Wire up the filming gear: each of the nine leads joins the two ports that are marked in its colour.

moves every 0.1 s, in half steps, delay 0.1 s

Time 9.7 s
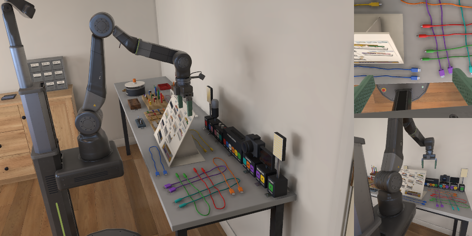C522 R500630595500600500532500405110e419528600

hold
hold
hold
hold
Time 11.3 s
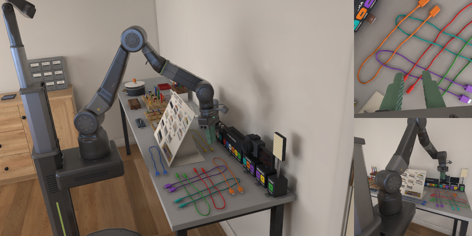C522 R530661567511599492443500418025e453546592

R556562439492558491500
R555562441492558491500
R553564440491556494500
R549566444491554496500
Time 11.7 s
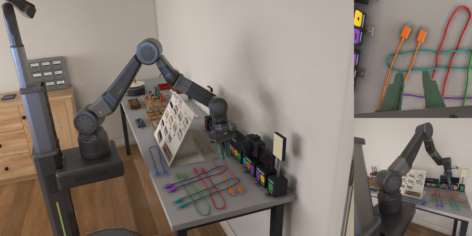C522 R542675553510598482413500450025e468559588

R541562452491546498500
R531554463493538497500
R518542478495528497500
R508530490496518499500
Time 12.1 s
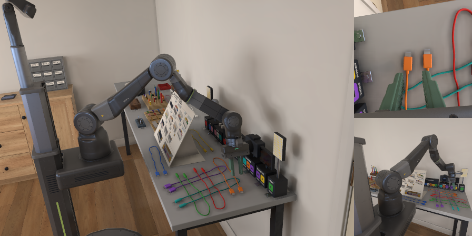C522 R552688543504597474401500483025e480576583

R502514498498508498500
hold
hold
hold
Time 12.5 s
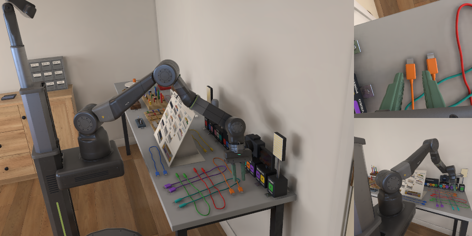C522 R553693541502596473400500492025e483580583

hold
R498498500
hold
R496496501
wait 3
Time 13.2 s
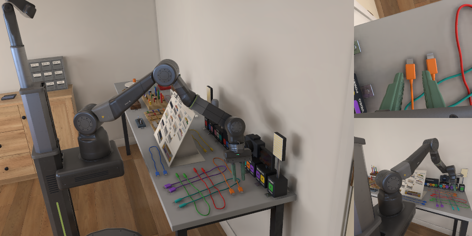C522 R553692541503596473400500491025e482580583

R503518503500504500500
R505536505500506500500
R503544503
R498540500
